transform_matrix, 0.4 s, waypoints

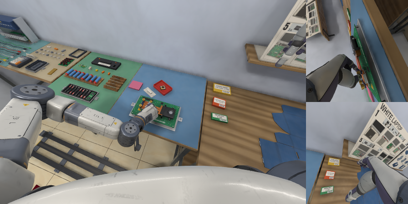R 410 -448 368, 0 0 -100, 62 -79 0, 96, tips 15 -12 123, 21 106 124, 4 106 125, -13 107 122, -28 104 102. L 451 -4 56, 85 15 -50, -17 99 0, 0, tips 17 -40 122, 15 -62 125, 6 -45 62, -10 -43 56, -22 -42 51. Base. Head -5 54. Camera 122 -4 564, 59 -5 -81, -9 -100 0
right matrix: 0.786 0.618 0.001 0.410 0.618 -0.786 0.000 -0.448 0.001 0.001 -1.000 0.368; gripper: 0.096; thumb: 0.015 -0.012 0.123; index: 0.021 0.106 0.124; middle: 0.004 0.106 0.125; ring: -0.013 0.107 0.122; little: -0.028 0.104 0.102
left matrix: -0.494 -0.171 0.852 0.451 -0.084 0.985 0.148 -0.004 -0.865 0.001 -0.501 0.056; gripper: 0.000; thumb: 0.017 -0.040 0.122; index: 0.015 -0.062 0.125; middle: 0.006 -0.045 0.062; ring: -0.010 -0.043 0.056; little: -0.022 -0.042 0.051
base: 0.000 0.000 0.000
head: -0.089 0.941

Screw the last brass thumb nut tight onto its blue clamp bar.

right matrix: 0.784 0.621 0.000 0.409 0.621 -0.784 0.001 -0.449 0.001 -0.001 -1.000 0.367
left matrix: -0.500 0.024 0.866 0.451 0.013 1.000 -0.021 -0.008 -0.866 0.000 -0.500 0.056; thumb: 0.022 -0.081 0.094; index: 0.028 -0.011 0.089
head: -0.085 0.940
